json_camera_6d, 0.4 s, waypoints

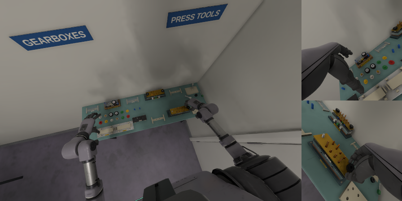R 325 59 887, 1 36 93, -56 -77 31, 31, tips 15 24 124, 22 69 125, 5 70 125, -11 40 66, -27 38 59. L -354 154 693, 1 14 99, 10 98 -14, 96, tips 15 12 123, 26 -105 124, 5 -106 125, -16 -106 122, -40 -102 103. Base. Camera 933, 0 -36 -93
{"right": {"position": [0.325, 0.059, 0.887], "rotation": [-0.831, 0.520, -0.195, -0.556, -0.772, 0.309], "gripper": 0.031, "thumb": [0.015, 0.024, 0.124], "index": [0.022, 0.069, 0.125], "middle": [0.005, 0.070, 0.125], "ring": [-0.011, 0.040, 0.066], "little": [-0.027, 0.038, 0.059]}, "left": {"position": [-0.354, 0.154, 0.693], "rotation": [0.995, -0.101, 0.002, 0.100, 0.985, -0.141], "gripper": 0.096, "thumb": [0.015, 0.012, 0.123], "index": [0.026, -0.105, 0.124], "middle": [0.005, -0.106, 0.125], "ring": [-0.016, -0.106, 0.122], "little": [-0.040, -0.102, 0.103]}, "base": [0.000, 0.000, 0.000]}

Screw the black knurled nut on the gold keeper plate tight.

{"right": {"position": [0.326, 0.058, 0.887], "rotation": [-0.119, 0.924, -0.363, -0.993, -0.111, 0.044], "gripper": 0.022, "thumb": [0.015, 0.029, 0.124], "index": [0.022, 0.065, 0.125], "middle": [0.005, 0.065, 0.125], "ring": [-0.011, 0.040, 0.066], "little": [-0.027, 0.038, 0.059]}, "left": {"position": [-0.354, 0.154, 0.693], "rotation": [0.995, -0.101, 0.003, 0.100, 0.985, -0.141], "gripper": 0.096, "thumb": [0.015, 0.012, 0.123], "index": [0.026, -0.105, 0.124], "middle": [0.005, -0.106, 0.125], "ring": [-0.016, -0.106, 0.122], "little": [-0.040, -0.102, 0.103]}, "base": [0.000, 0.000, 0.000]}
